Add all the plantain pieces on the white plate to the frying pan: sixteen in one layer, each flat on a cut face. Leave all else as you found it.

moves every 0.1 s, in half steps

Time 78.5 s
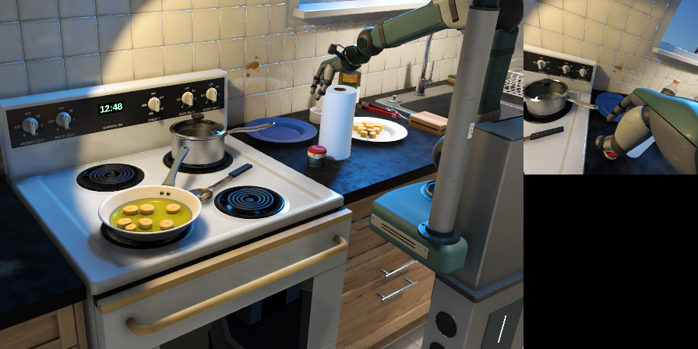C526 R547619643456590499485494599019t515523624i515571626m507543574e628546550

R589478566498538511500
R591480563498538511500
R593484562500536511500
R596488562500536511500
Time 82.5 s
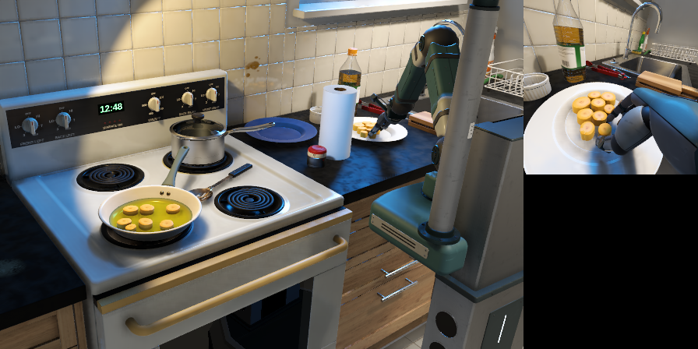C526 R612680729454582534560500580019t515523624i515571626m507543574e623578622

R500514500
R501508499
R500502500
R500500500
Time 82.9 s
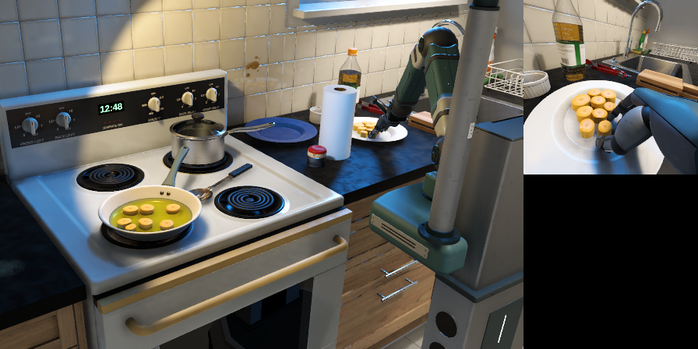C526 R612682728454582534560500580019t515523624i515571626m507543574e623579623

Rt500505500i499494500
hold
Rt500505500i500494500
Rt500504500i501493500
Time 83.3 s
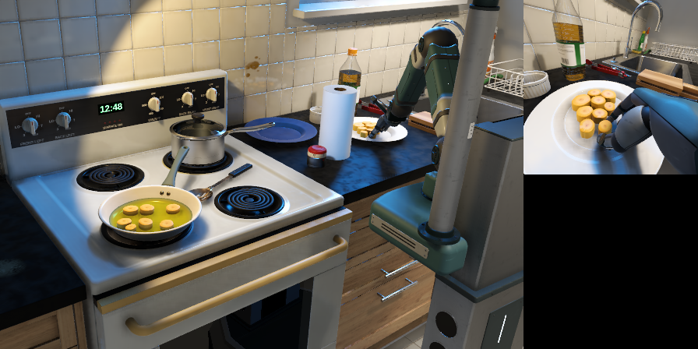C526 R612682728454582534560500580012t515528624i515565626m507543574e623579623

Rt500504500i501493500
Rt500502500i500496499
Rt501506498i501493497m500500498
Rt501507498m500500497
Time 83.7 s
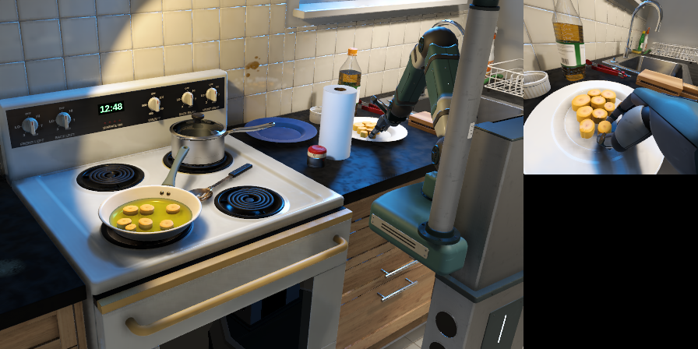C526 R612682728454582534560500580010t515528625i515563625m507543573e623579623

Rt501510498i501492498m500500497
Rm500500497
hold
Rt500508498m500500497
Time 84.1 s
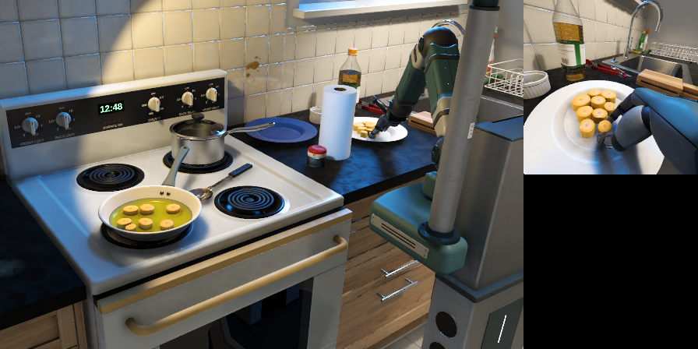C526 R612682728454582534560500580010t515529625i515563626m507543570e623579623

hold
R500498500m500500497
R500488500
R499474499m500500497
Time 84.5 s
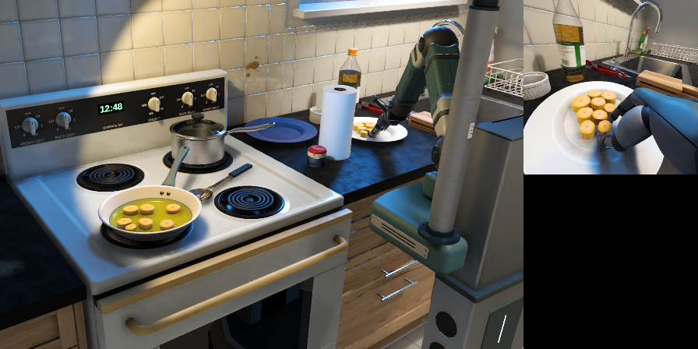C526 R612680729454582534560500580010t515529625i515563626m507544567e623578622

R497454492500498500500
R494436483
R493422466
R493414449500498500500
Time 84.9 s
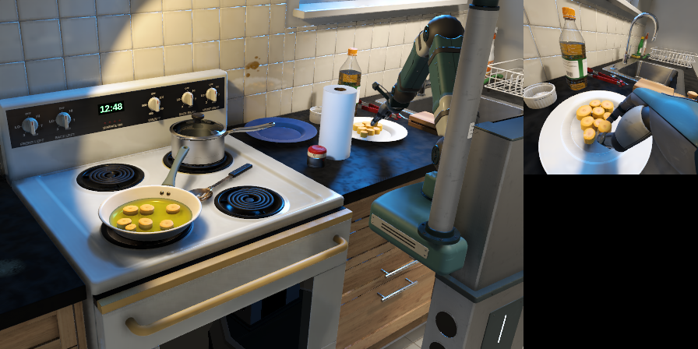C526 R611666723454582534559500581010t515529625i515563626m507544565e622570615

R492412438
R491414431499498499500
R490416428
R489416424497498500500
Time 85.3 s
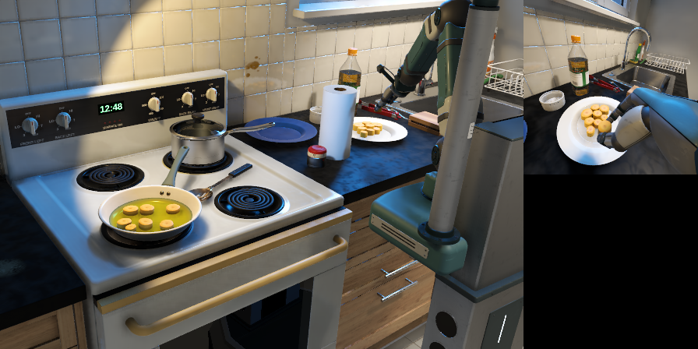C526 R610648709454582534558499582010t515529624i515563626m507544565e622557597

R486418424500496500500
R482422423500496500500
R475424422497494500500
R468428420497492500500
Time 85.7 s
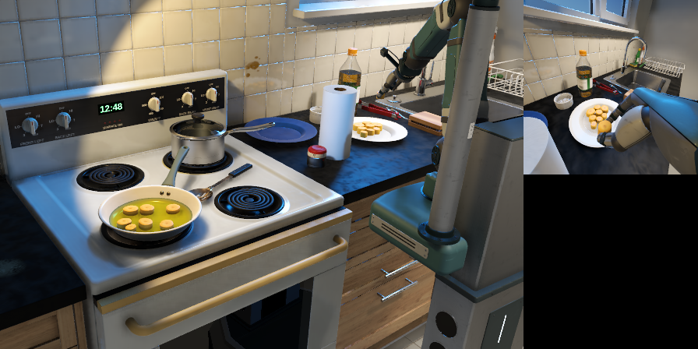C526 R606631692452582532555500583010t515529624i515563626m507544565e622548576

R458432422500490500500
R448438424500486500500
R434448427497482500500
R423458431497480500500
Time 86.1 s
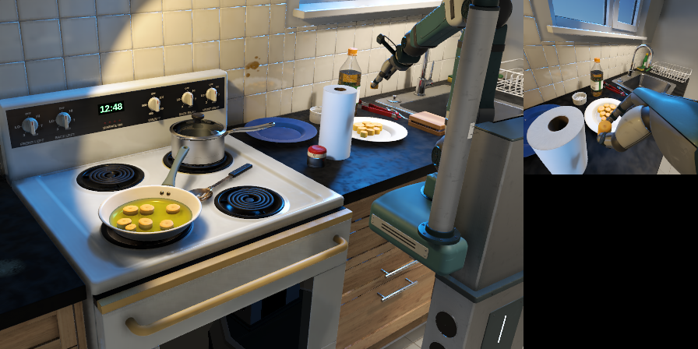C526 R595619676450582527546499589010t515529624i515563626m507544565e623546556

R413470435499478501500
R407478438500476500500
R400488440499472499500
R398496443499472501500
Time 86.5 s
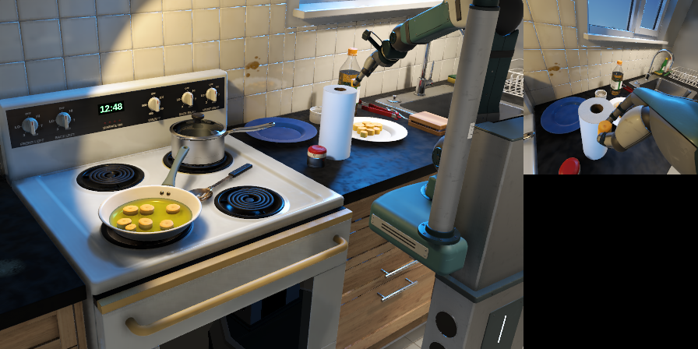C526 R577615663446583517530499595010t515529624i515563626m507544565e626546547

R396506444499472501500
R396514444499472501500
R399520441499472501500
R400524440499472501500
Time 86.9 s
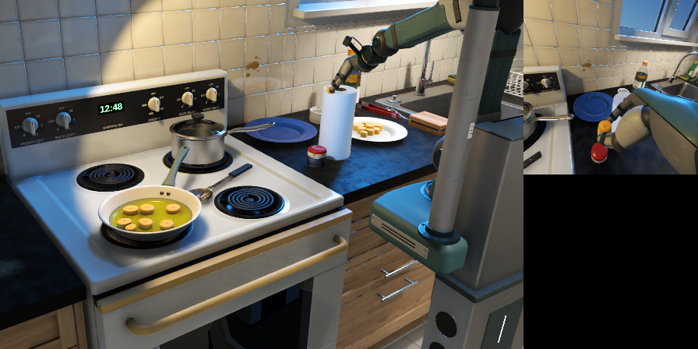C526 R557619651444582506511500599010t515529624i515563626m507544565e628546548

R402526438500472500500
R403530437500472500500
R406534434499472501500
R407536432499474501500
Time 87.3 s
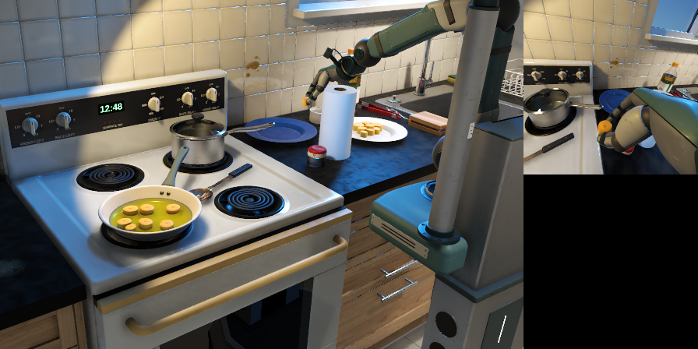C526 R538625638444583495492500600010t515529624i515563626m507544565e626546552

R407536432499474501500
R407538432500474500500
R410536432500474500500
R410536430499476501500
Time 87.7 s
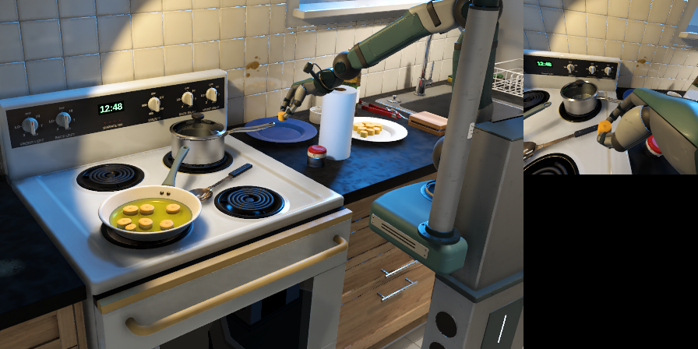C526 R520632625446583485474500596010t515529624i515563626m507544565e620546558

R410534430499476501500
R408532431499476501500
R408532431500476500500
R408530431499478501500
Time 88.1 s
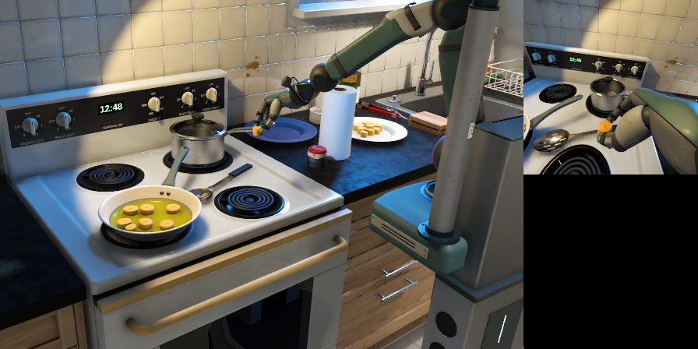C526 R502639611449583476458500591010t515529624i515563626m507544565e609547563

R407530430499478501500
R408530431499480501500
R410530430499480501500
R410532430500482500500
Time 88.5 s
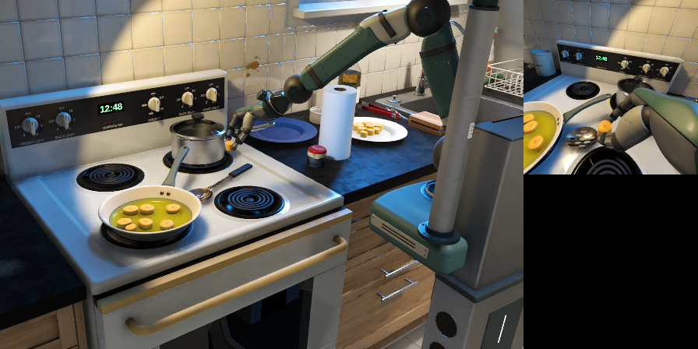C526 R484645597453583469445501584010t515529624i515563626m507544565e595551566

R411532431500482500500
R411534431500482503500
R414536431500484503500
R416536432499486501500
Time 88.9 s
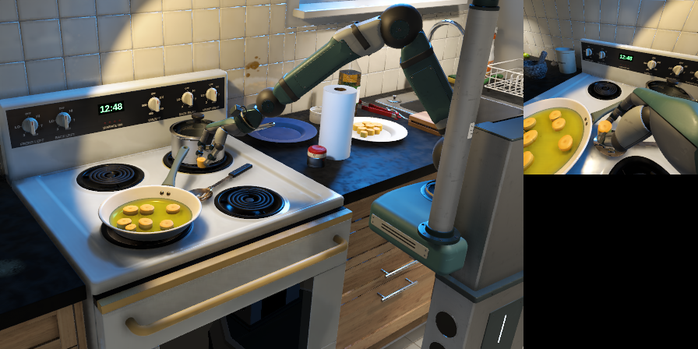C526 R466652583457583464436500577010t515529624i515563626m507544565e581558566

R421536438500486500500
R430536443500488500500
R443530452499490501500
R458526463499494501500
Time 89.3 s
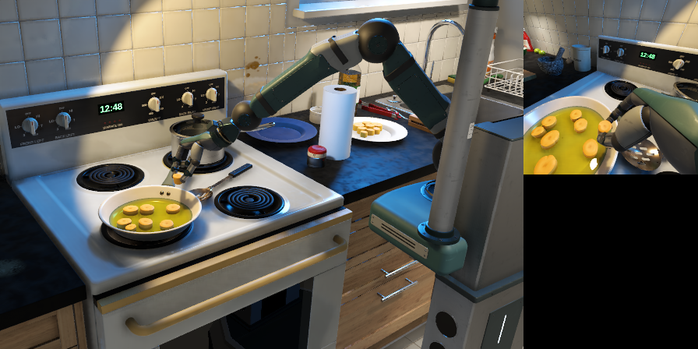C526 R452659572460583460430501571010t515529624i515563626m507544565e568566564

R474518475499496501500
R484512485
R493506493
hold
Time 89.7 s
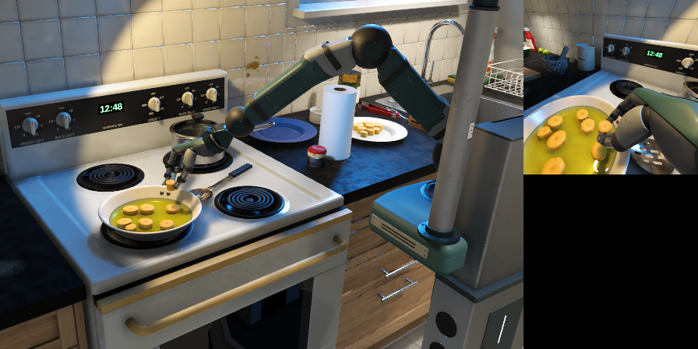C526 R449661569461582459429501570010t515529624i515563626m507544565e565569563

hold
hold
hold
R494504492501498501500
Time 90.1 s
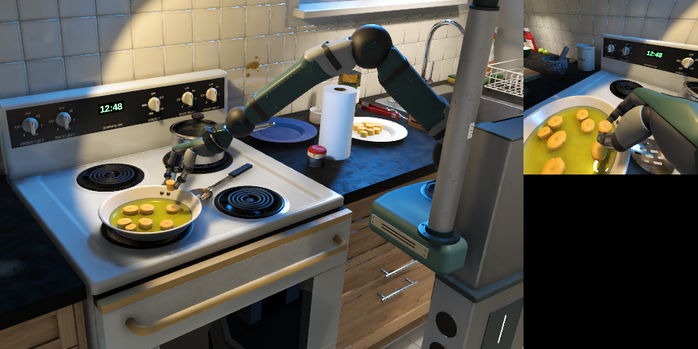C526 R449661569461582459429501570010t515529624i515563626m507544565e565569563

R487510482501496501500t502508498m500501500
R476522473501494501500
R472536468500494500500
R479548475500496500500
